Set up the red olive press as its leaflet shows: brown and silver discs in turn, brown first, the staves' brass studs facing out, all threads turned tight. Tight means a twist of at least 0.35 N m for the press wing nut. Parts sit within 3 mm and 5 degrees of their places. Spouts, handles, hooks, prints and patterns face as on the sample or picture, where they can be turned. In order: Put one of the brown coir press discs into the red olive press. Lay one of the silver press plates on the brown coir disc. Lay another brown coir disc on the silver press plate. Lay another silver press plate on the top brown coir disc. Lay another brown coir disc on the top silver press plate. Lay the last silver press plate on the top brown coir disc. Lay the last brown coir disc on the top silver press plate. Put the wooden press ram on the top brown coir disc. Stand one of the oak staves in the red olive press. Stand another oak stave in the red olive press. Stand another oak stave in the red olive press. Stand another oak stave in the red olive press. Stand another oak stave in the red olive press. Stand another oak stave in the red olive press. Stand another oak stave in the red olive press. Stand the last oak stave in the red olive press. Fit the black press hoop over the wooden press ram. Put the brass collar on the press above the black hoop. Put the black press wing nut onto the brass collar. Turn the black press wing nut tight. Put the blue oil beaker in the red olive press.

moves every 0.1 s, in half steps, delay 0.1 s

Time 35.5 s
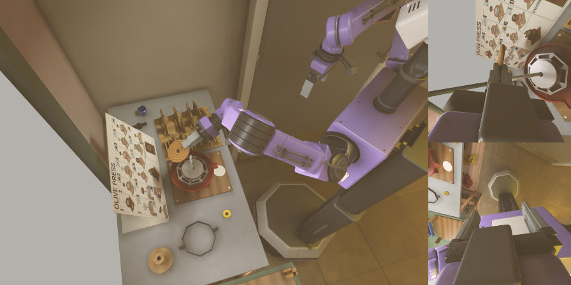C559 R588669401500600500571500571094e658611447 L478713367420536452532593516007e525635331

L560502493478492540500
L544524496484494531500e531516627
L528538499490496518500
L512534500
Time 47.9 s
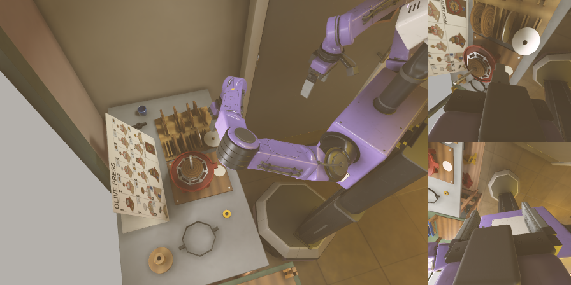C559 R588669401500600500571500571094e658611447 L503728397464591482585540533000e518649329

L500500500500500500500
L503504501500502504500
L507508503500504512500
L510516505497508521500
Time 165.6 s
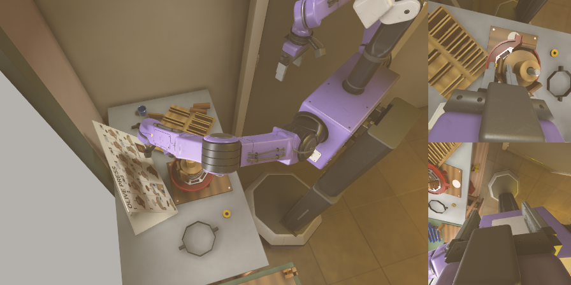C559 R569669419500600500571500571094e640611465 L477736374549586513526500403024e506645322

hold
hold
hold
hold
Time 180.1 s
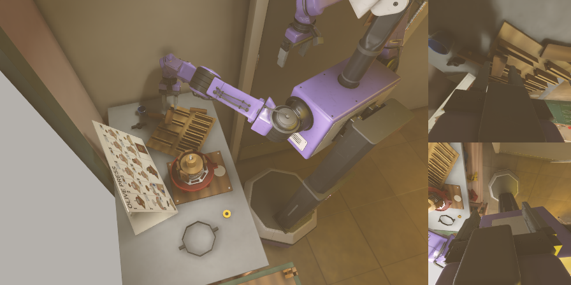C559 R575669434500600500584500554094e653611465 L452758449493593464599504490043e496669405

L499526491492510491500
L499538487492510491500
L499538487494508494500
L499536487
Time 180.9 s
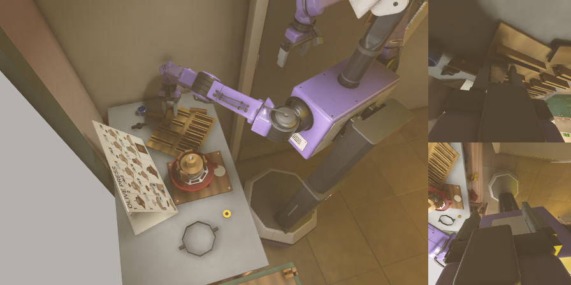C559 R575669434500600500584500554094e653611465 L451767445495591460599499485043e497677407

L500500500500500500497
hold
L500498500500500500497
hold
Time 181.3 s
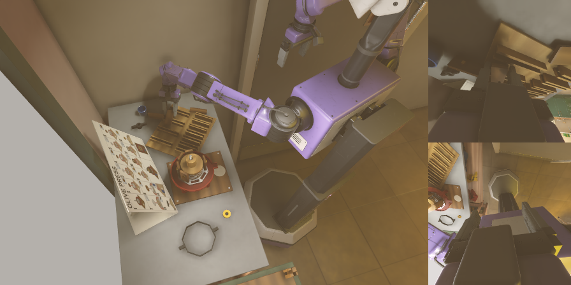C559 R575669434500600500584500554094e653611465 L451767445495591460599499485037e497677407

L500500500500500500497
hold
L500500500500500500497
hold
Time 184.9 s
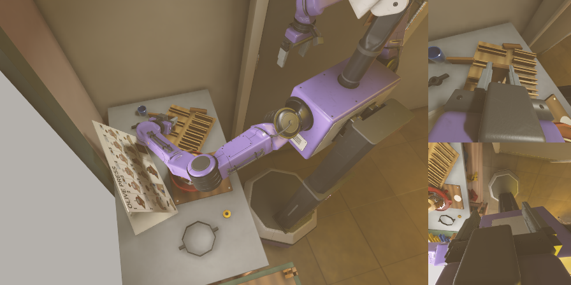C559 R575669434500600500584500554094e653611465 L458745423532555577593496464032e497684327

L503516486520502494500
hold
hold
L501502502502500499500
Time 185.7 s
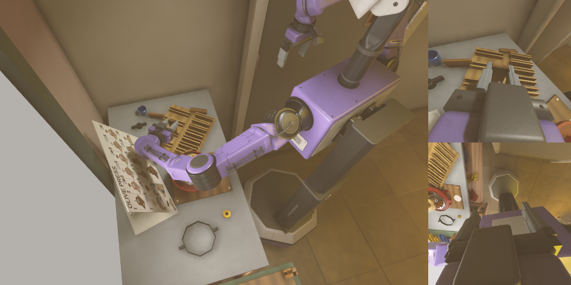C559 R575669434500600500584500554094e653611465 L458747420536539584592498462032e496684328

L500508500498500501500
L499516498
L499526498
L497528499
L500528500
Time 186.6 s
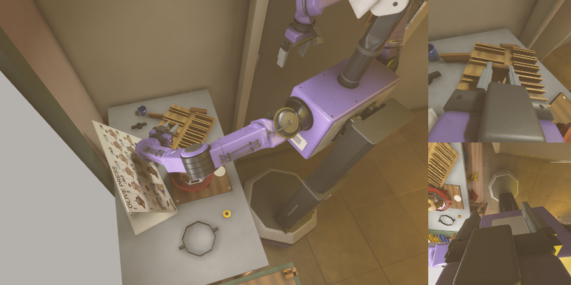C559 R575669434500600500584500554094e653611465 L458754420536540584592498461032e491679335

hold
hold
L500500500498500501516
hold
hold
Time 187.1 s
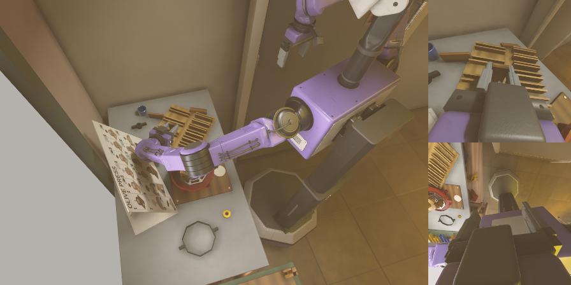C559 R575669434500600500584500554094e653611465 L458754420536540584592498462044e491678336

hold
hold
hold
hold
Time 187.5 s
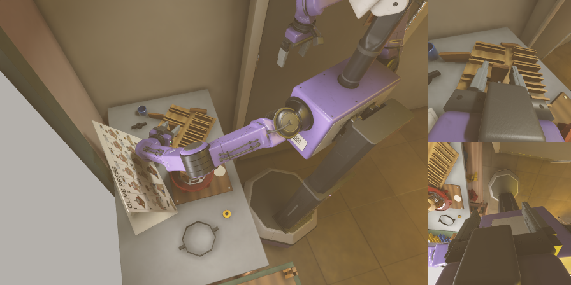C559 R575669434500600500584500554094e653611465 L458754420536541584592498462048e491678336

hold
hold
hold
hold
hold
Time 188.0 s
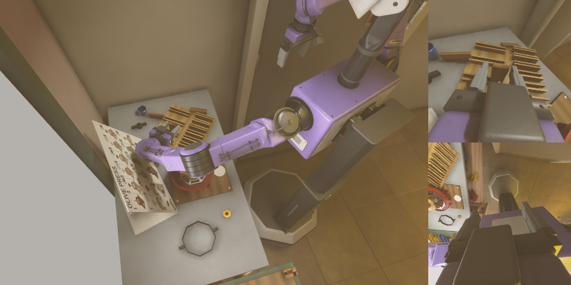C559 R575669434500600500584500554094e653611465 L458754420536541584592498462048e491678336

hold
L502480499
L503464501
L501446502496494498500
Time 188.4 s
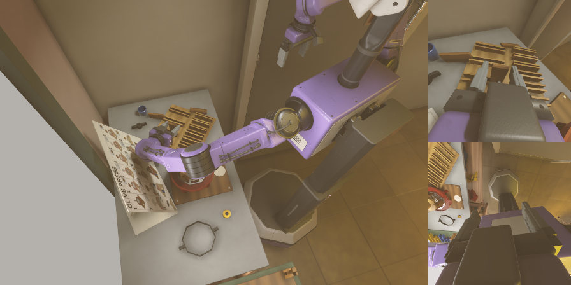C559 R575669435500600500584500554094e653611465 L458753419536541584592498462048e492679335

L501444502491488496500
L497454502481478493500
L496468500476472492500
L494484502472468489500
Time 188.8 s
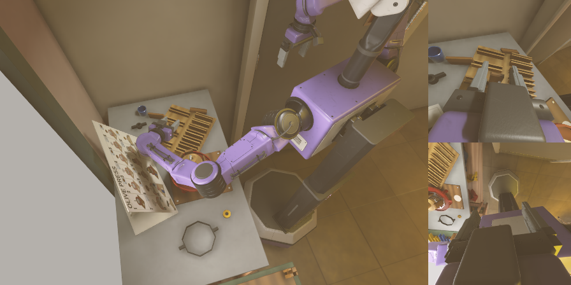C559 R575669434500600500584500554094e653611465 L458745420530546584595493469048e499688324

L494490502469466489500
L497494502469466489500
L497496502469466489500
L498498501469466489500
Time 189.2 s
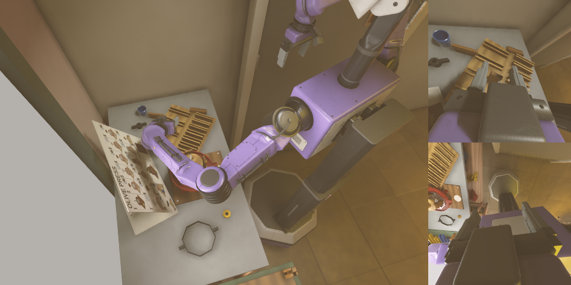C559 R575669434500600500584500554094e653611465 L457743420518558579598483490048e503687319

L496498500469464489481
L497498499469464489500
L497498499469466489500
L498500501471466488500
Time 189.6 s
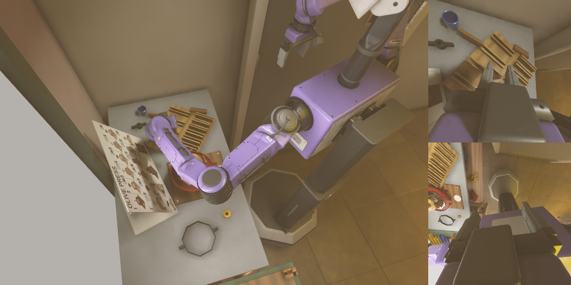C559 R575669434500600500584500554094e653611465 L457742420507571570596477514029e504684318

L497500499469466489500
L499502498469464489500
L499500498469464489500
L501500497469464489500
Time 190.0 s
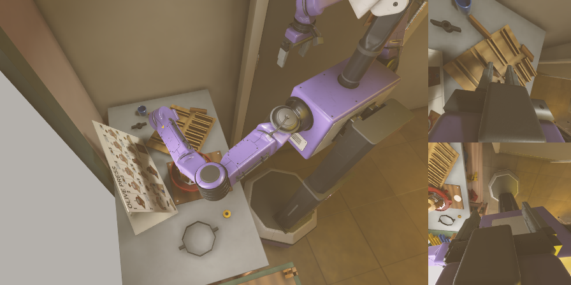C559 R575669434500600500584500554094e653611465 L456743420499582557590476537029e502681319

L500500496469464489500
L501502497469464489500
L501502497469466489500
L501502497469466489500
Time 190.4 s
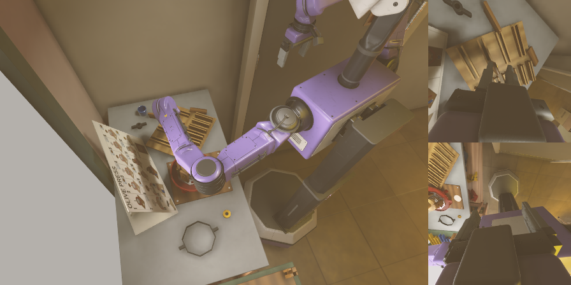C559 R575669434500600500584500554094e653611465 L456743419495591541578479558029e499679323

L502502496469466489500
L502502496469464489500
L502502496469464489500
L503500498469466489500
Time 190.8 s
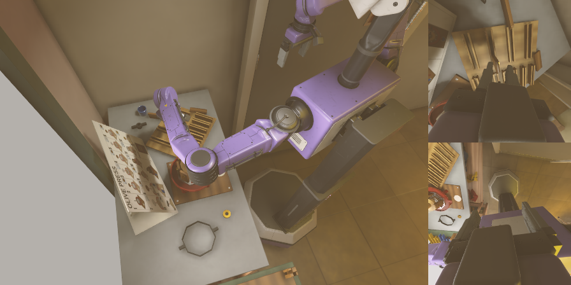C559 R575669434500600500584500554094e653611465 L456743419494597523563486576029e494678330

L503500498469466489500
L505500497469466489500
L504502495472468489500
L502508496479476492500
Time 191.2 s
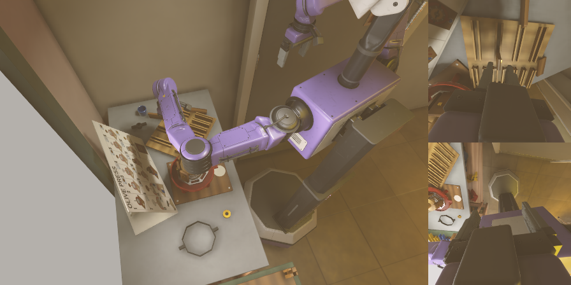C559 R575669434500600500584500554094e653611465 L457743418498600504546497589029e490676338

L502514499
L502514499
hold
hold
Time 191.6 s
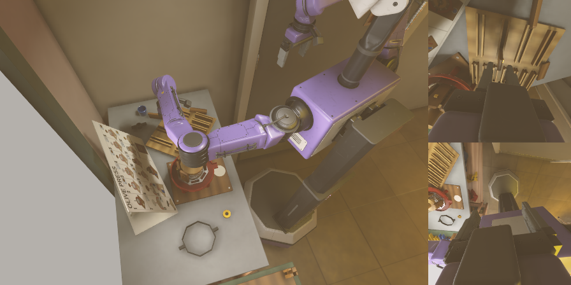C559 R575669434500600500584500554094e653611465 L457745418501600497539503592029e488676343

hold
hold
L501514502
L501526502
L503538501
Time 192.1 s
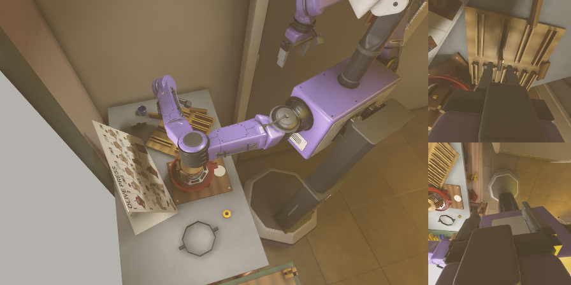C559 R575669434500600500584500554094e653611465 L457746418501600497539502592029e488676343

L503536501
L503526501
L500514500
hold
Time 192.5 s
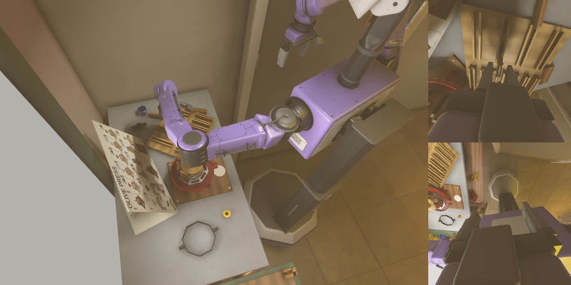C559 R575669434500600500584500554094e653611465 L458752418501600497539503592029e488677344

L500500500500500500471
hold
hold
hold
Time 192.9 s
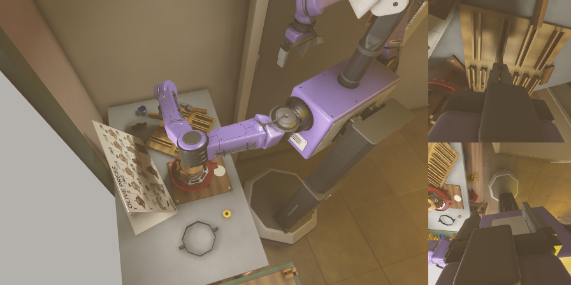C559 R575669434500600500584500554094e653611465 L458752418501600497539503592008e488677344

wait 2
L500484500
L500470500
L501458502
L501458502
L501470502
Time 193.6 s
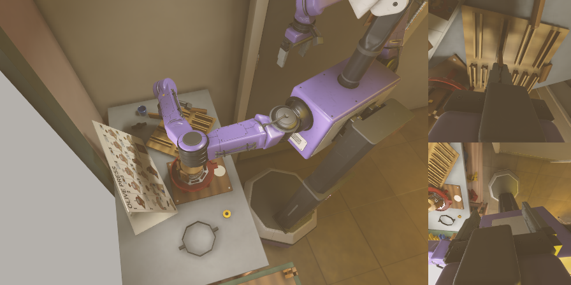C559 R575669434500600500584500554094e653611465 L458748418501600497539502592008e488676343

hold
hold
hold
L502484499
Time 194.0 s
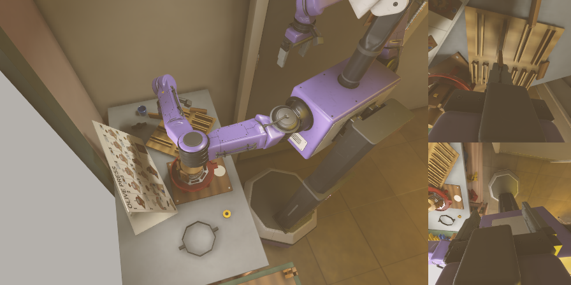C559 R575669434500600500584500554094e653611465 L458745418501600497539503592008e488676343

L510470494
L537458479500502500500
L570458461500504500500
L598462442501506502500
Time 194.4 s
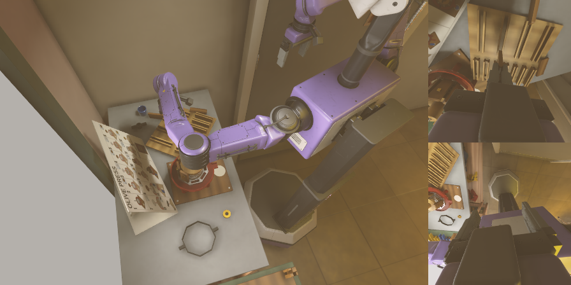C559 R574670435500600500584500554094e653611465 L461740416501600497539502592008e489675341

L614466430503508501500
L614468418502508499500e561524402
L608470408502510499500e577524397
L586468393499510498500
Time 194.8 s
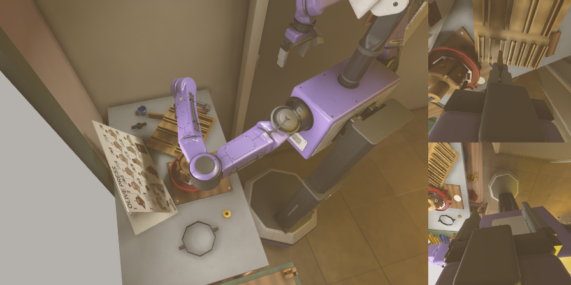C559 R575669434500600500584500554094e653611465 L479734405500600499543501590008e497679326

L565468378500510500500
L540470373502508499500
L523480376502508499500
L512498407
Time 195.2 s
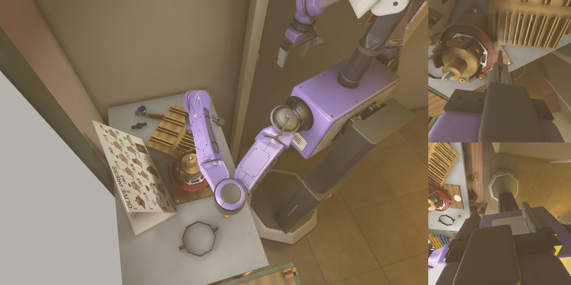C559 R575669434500600500584500554094e653611465 L489729385499600501548500588008e514684308

L506514442
L501518476497502499500
hold
hold
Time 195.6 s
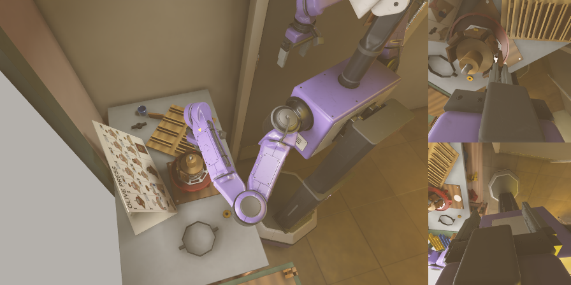C559 R575669434500600500584500554094e653611465 L490731375500600500550500587008e527687301

hold
hold
hold
L497506495
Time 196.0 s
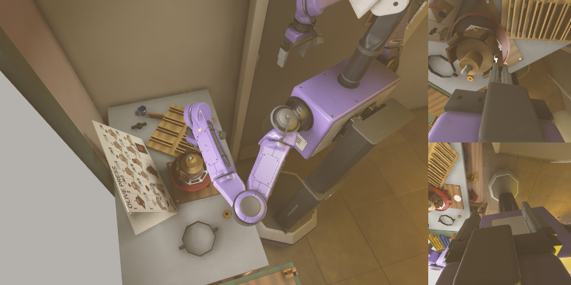C559 R575669434500600500584500554094e653611465 L490731375500600500550500587008e527687301

L494514490
L494524487
L496528490
L500530496
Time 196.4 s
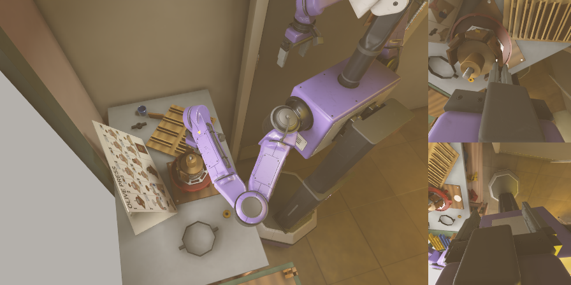C559 R575669434500600500584500554094e653611465 L489733374500600500550500586008e529688301

L500528500
L500520500
L500510500
hold
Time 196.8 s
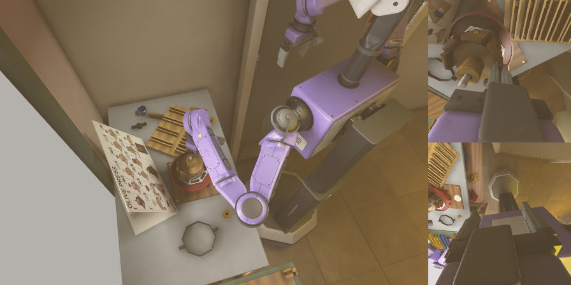C559 R575669434500600500584500554094e653611465 L489738373500600500550500587008e530690300

hold
L500500500500500500516
hold
hold
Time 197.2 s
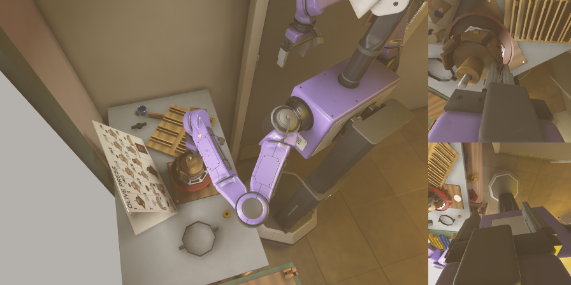C559 R575669434500600500584500554094e653611465 L489738373500600500550500587023e530690300

hold
hold
hold
hold
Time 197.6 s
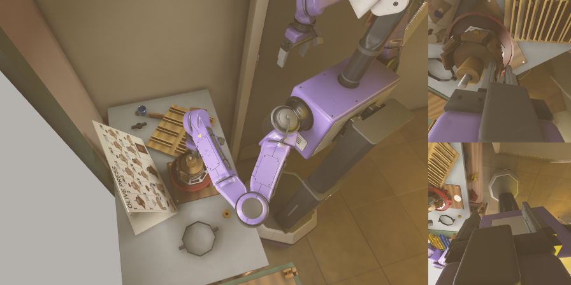C559 R575669434500600500584500554094e653611465 L489738373500600500550500587024e530690300

hold
hold
L500482500e497500502
L500464504e491490501
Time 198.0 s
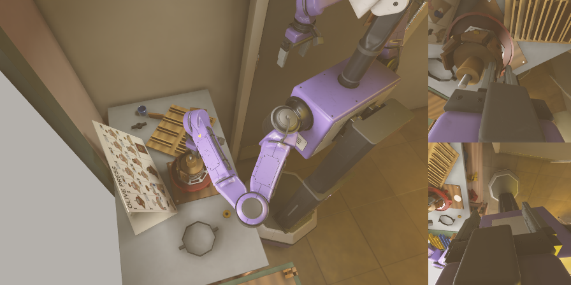C559 R575669434500600500584500554094e653611465 L489738373500600500550500587024e530690300

L499450529498496504500e463480512
L500452559495492508500
L498474594494486513500
L497502618494484516500
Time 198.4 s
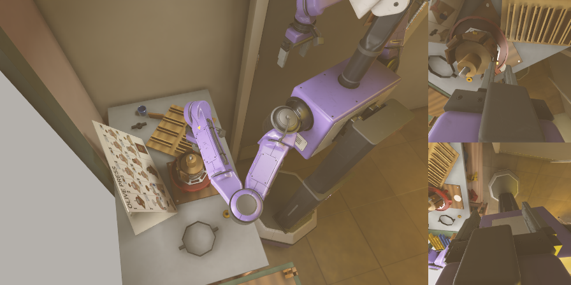C559 R575669434500600500584500554094e653611465 L489730379497600498548503588024e525687302

L495528631493482519500
L496542633493482519515
L497550630493482519500
L499554629493482519500
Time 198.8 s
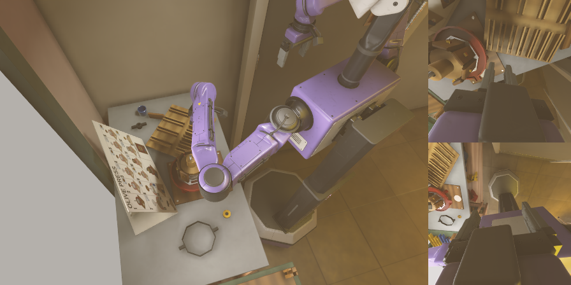C559 R575669434500600500584500554094e653611465 L488734400488599493538512592037e503680318

L499558626493484519500
L498560627494484520500
L496562625494484520500
L496562625496482519500
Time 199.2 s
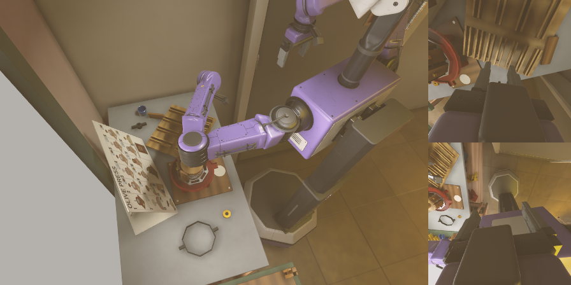C559 R575669434500600500584500554094e653611465 L488744421478597486527520594039e488676344

L498564624495482518500e487510667
Re502504499 L497564623495484518500e504520663
L498566617495484518500e519530654
L496562606495486518500
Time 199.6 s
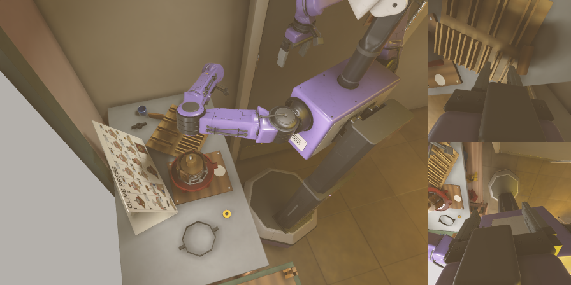C559 R575670434500600500584500554094e653611465 L487755442470593479514526595039e485677373

L499556577497490514500
L498546546
L497528518
hold
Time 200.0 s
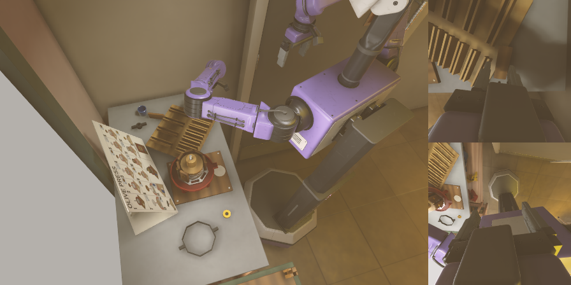C559 R575670435500600500584500554094e653611465 L488764455465590475507529595039e489681392

L497504499
hold
hold
hold
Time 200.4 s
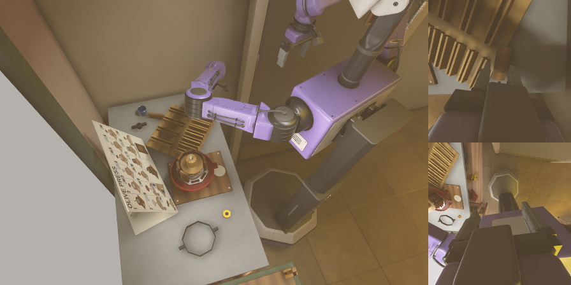C559 R575669434500600500584500554094e653611465 L487765455465590476507529596039e490682393

L507510503501496497500
L514520503503496493500
L513528501503496493500
L508528497
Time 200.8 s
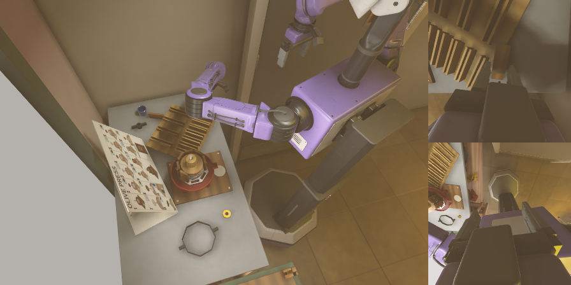C559 R575669434500600500584500554094e653611465 L488767455467591476506528596039e490683394

L501524494
L498520494e501518497
L498514494e500512496
Le498506494
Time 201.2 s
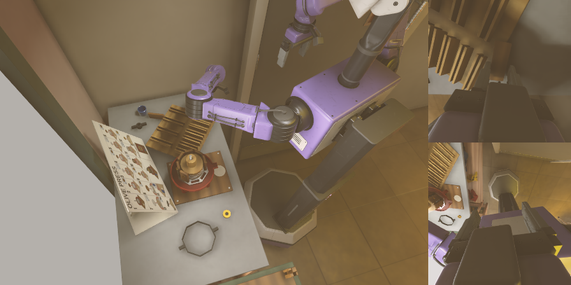C559 R575669434500600500584500554094e653611465 L489771455468592476506527596039e490685394

hold
L500500500500500500497
hold
L500500500500500500497
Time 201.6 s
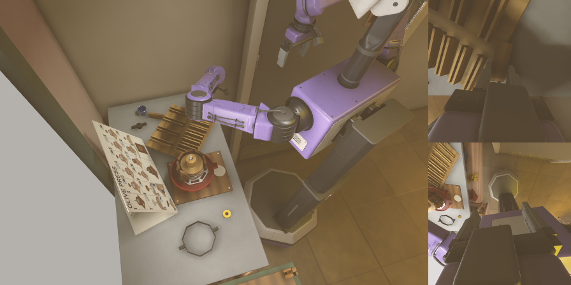C559 R575669434500600500584500554094e653611465 L489771454468592476506527596036e490685393

hold
L500500500500500500497
hold
L500500500500500500497
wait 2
L501490502
L502480503
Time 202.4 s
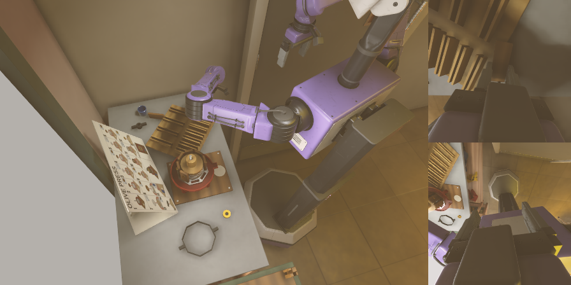C559 R575669434500600500584500554094e653611465 L489771454468592476506527596032e490685393

L502466506
L503458508
L502460506
L503466505e498488497
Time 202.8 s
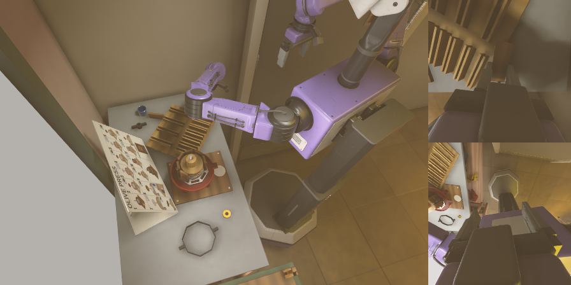C559 R575669434500600500584500554094e653611465 L489766455468592476506527596032e490683393

L501480502
hold
hold
hold
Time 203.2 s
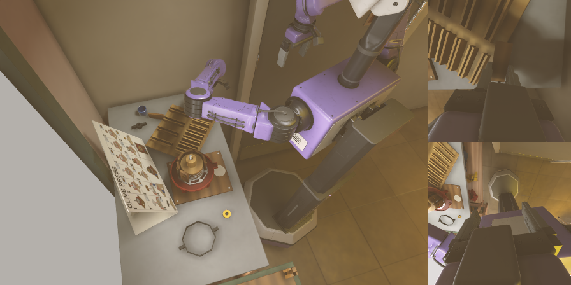C559 R575669434500600500584500554094e653611465 L489763456468592476506527596032e489681393

L499494498504496495500
L494486494510490489500
L488478489516482480500
L485472484520478476500
L482470483524474471500
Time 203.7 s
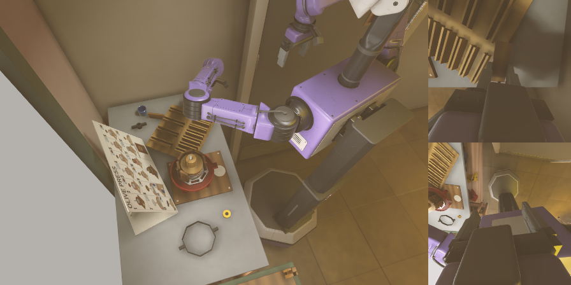C559 R575669435500600500584500554094e653611465 L488761455474594479503523597032e488680389

L482468483526474470500
L482468483527472468500e487500423
L482468483526472470500e491506423
L481470481526472470500e495504421
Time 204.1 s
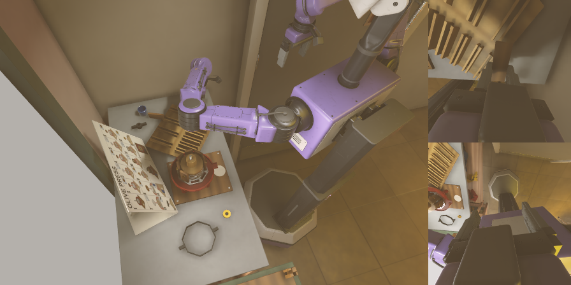C559 R575669434500600500584500554094e653611465 L485756452493599490491509599032e485679377

L481472481527472468500
L479474482527472468500
L479474485527472468500
L479474485526472470500
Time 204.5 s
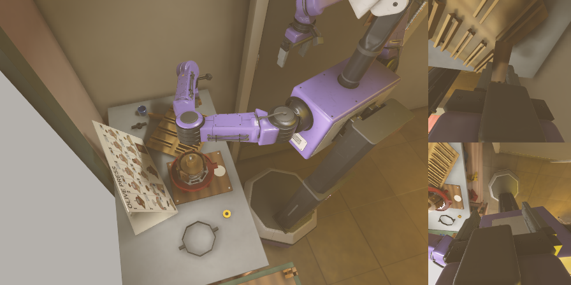C559 R575669434500600500584500554094e653611465 L482751449512599507475496597032e484679364

L479476485526472470500
L479478485527472468500
L478480483527472468500
L478482483527472468500
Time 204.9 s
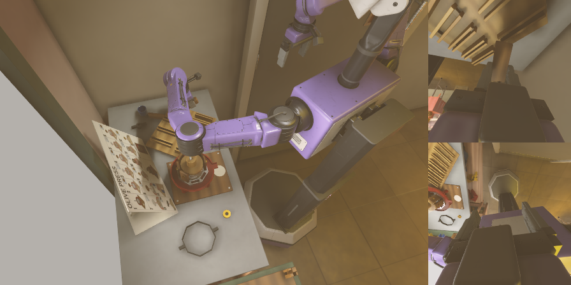C559 R575669434500600500584500554094e653611465 L479747447527593525458488590032e486679354

L476484484527472468500
L476486484527472468497
L476488484527474468500
L476494484526474470500
